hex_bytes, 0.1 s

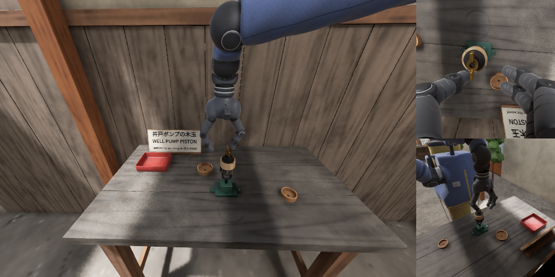R 47 282 463, 0 100 0, -100 0 1, 55, tips 0 -40 177, 15 38 178, -15 38 178. Camera 494, 0 48 88, 100 0 0

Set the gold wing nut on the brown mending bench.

8057FD8038008007FDA23800800800800800800800800800
